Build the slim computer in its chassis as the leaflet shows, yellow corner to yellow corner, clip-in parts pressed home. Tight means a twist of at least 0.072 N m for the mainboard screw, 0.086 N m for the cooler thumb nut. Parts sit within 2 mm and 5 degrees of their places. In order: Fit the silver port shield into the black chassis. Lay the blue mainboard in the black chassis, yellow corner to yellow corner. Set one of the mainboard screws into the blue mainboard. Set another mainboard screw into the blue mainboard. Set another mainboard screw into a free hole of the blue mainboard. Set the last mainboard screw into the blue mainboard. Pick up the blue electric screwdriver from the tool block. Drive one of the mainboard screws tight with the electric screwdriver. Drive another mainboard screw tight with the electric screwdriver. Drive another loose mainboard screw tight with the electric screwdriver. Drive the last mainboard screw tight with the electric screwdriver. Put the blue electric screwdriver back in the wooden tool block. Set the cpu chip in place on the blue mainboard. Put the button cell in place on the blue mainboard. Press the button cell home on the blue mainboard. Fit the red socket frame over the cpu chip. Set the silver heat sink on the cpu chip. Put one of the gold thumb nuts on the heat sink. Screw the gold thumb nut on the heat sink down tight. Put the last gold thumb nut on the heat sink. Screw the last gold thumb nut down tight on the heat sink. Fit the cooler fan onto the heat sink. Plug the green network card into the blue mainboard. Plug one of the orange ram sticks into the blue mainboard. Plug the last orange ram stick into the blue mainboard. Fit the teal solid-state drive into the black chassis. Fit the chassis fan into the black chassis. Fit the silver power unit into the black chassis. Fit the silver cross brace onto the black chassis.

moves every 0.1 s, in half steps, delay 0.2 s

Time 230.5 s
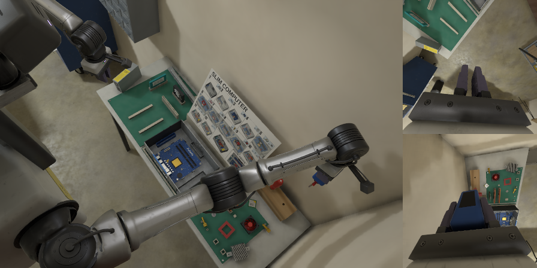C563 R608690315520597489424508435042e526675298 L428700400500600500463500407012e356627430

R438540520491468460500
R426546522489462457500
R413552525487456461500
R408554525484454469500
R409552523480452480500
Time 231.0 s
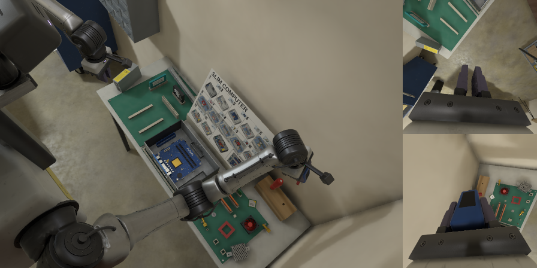C563 R593700320552585493450524417042e508709297 L428700401500600500463500407012e357627430

R409554526479450491500e429568455
R406558529479448497500e435556456
R406558529477446501500e441548453
R406558526477446504500
R408556525477448507500e473530436
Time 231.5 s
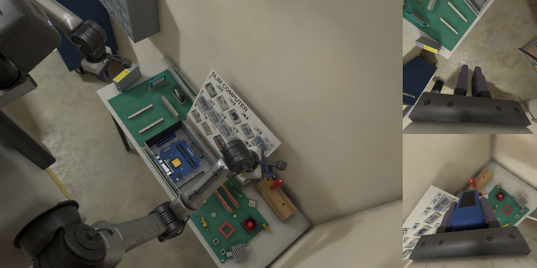C563 R565717327565576508500511401042e487732285 L428700401500600500463500407012e357627430

R405558525475448508500e505518414
R406558523475448511500e528504407
R405558522475448514500e540492415
R402560524476448515500e549482428
R403560523478450517500e551476445
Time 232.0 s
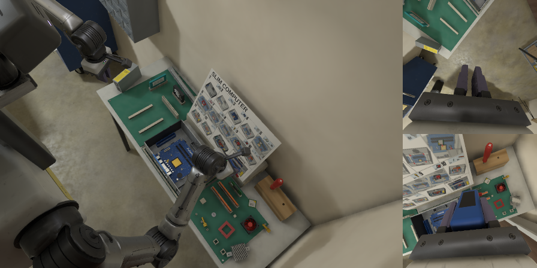C563 R540733334552583520546492412042e482739266 L428700400500600500463500407012e356627430

R405560522479452521500e552472463
R404558520480456523500e551470479
R404558520481458524500e551468495
R406558520483460526500e549468508
R411556519483462526500e544468517
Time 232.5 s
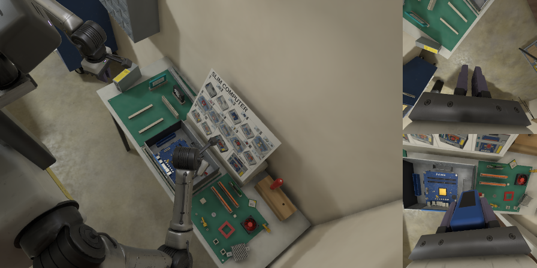C563 R513749340527594520581489442042e494733254 L428700400500600500463500407012e356627430

R434550515489472520500e527480519
R463544509494484511500
R490528504497494505500
R501510502
hold
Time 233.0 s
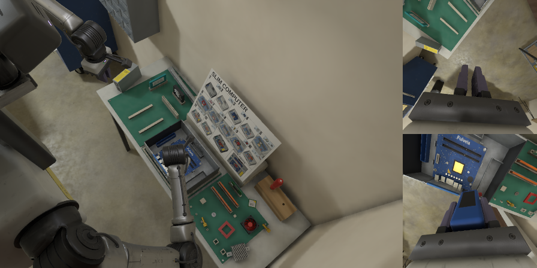C563 R494763343506599515594499466042e501728256 L428700400500600500463500407012e357627430

hold
R503498500
hold
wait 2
R501504502
R503510503
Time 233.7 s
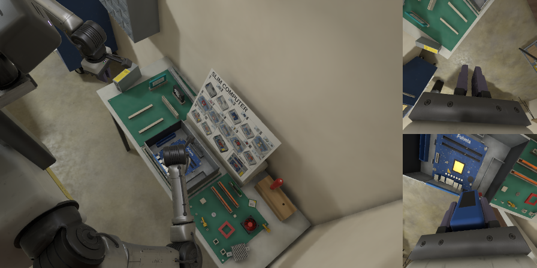C563 R495764344505599514594500466042e501729256 L428700400500600500463500407012e356627430

R501510502
R501508502
R500506500
R500506500
hold
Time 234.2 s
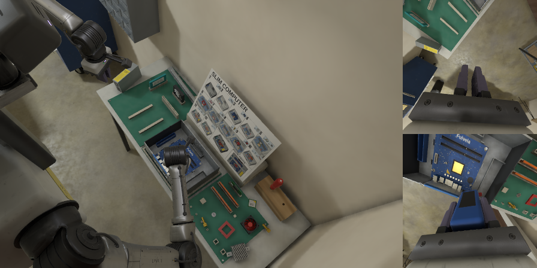C563 R495766344505599514594500466042e501729257 L428700400500600500463500407012e356627430

R500506500
hold
hold
R500508500
R502508499
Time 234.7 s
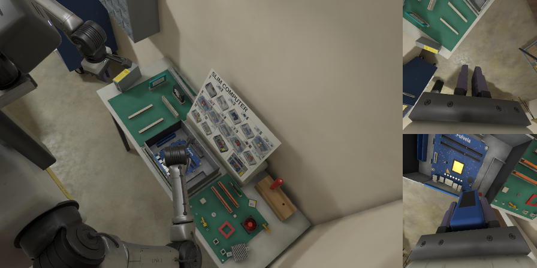C563 R495766344505599514594500466042e501729257 L428700400500600500463500407012e356627430

hold
hold
R502506499
hold
hold
